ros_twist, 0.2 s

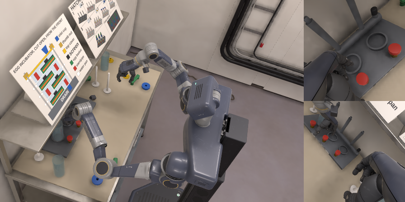R 464 -269 1118, -1 1 -100, 94 34 0, 25, tips 15 19 124, 15 74 125, 7 44 74, -10 40 66, -22 39 59. L 633 -35 934, -20 -13 -97, -96 23 17, 63, tips 15 6 125, 16 -99 126, 6 -43 74, -10 -40 66, -22 -39 59. Base. Camera 184 898 2344, 6 -66 -75, -94 -28 17

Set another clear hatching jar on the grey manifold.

right_twist: {linear: {x: 0.000, y: 0.000, z: 0.000}, angular: {x: 0.00, y: 0.00, z: 0.00}}
right_gripper: {position: 0.025}
right_thumb: {thumb_x: 0.000, thumb_y: 0.000, thumb_z: 0.000}
right_index: {index_x: 0.000, index_y: 0.000, index_z: 0.000}
right_middle: {middle_x: 0.000, middle_y: 0.000, middle_z: 0.000}
right_ring: {ring_x: 0.000, ring_y: 0.000, ring_z: 0.000}
right_little: {little_x: 0.000, little_y: 0.000, little_z: 0.000}
left_twist: {linear: {x: 0.000, y: 0.008, z: -0.023}, angular: {x: 0.01, y: 0.06, z: -0.05}}
left_gripper: {position: 0.063}
left_thumb: {thumb_x: 0.000, thumb_y: 0.000, thumb_z: 0.000}
left_index: {index_x: 0.000, index_y: 0.000, index_z: 0.000}
left_middle: {middle_x: 0.000, middle_y: 0.000, middle_z: 0.000}
left_ring: {ring_x: 0.000, ring_y: 0.000, ring_z: 0.000}
left_little: {little_x: 0.000, little_y: 0.000, little_z: 0.000}
cmd_vel: {linear: {x: 0.000, y: 0.000}, angular: {z: 0.00}}
